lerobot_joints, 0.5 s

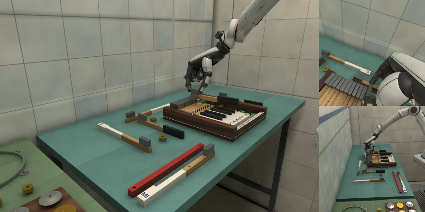R joints 47 30 96 39 46 -69, 599 -351 105, 7 34 -94, 94 -34 -5, 20, tips 22 38 177, 21 96 178, 9 63 93, -14 60 83, -30 58 75. Torso joints 486. Base. Camera 341 605 350, 39 -86 -31, -91 -41 -1
{"j1.pos": 46.7, "j2.pos": 30.3, "j3.pos": 96.3, "j4.pos": 39.3, "j5.pos": 46.3, "j6.pos": -68.7, "grip.pos": 14, "thumb_x.pos": 21.6, "thumb_y.pos": 38.5, "thumb_z.pos": 176.5, "index_x.pos": 21.3, "index_y.pos": 95.6, "index_z.pos": 177.9, "middle_x.pos": 9.0, "middle_y.pos": 63.0, "middle_z.pos": 92.9, "ring_x.pos": -14.4, "ring_y.pos": 59.6, "ring_z.pos": 83.0, "little_x.pos": -30.4, "little_y.pos": 57.9, "little_z.pos": 75.2, "t1.pos": 486.0, "forward.pos": 0.0, "left.pos": 0.0, "turn_left.pos": 0.0}

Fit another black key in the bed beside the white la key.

{"j1.pos": 46.5, "j2.pos": 31.1, "j3.pos": 96.7, "j4.pos": 40.5, "j5.pos": 45.7, "j6.pos": -70.2, "grip.pos": 3, "thumb_x.pos": 22.3, "thumb_y.pos": 44.4, "thumb_z.pos": 175.2, "index_x.pos": 22.6, "index_y.pos": 90.2, "index_z.pos": 177.0, "middle_x.pos": 8.9, "middle_y.pos": 62.7, "middle_z.pos": 93.4, "ring_x.pos": -14.8, "ring_y.pos": 60.0, "ring_z.pos": 82.7, "little_x.pos": -29.7, "little_y.pos": 57.8, "little_z.pos": 75.1, "t1.pos": 486.0, "forward.pos": 0.0, "left.pos": 0.0, "turn_left.pos": 0.0}
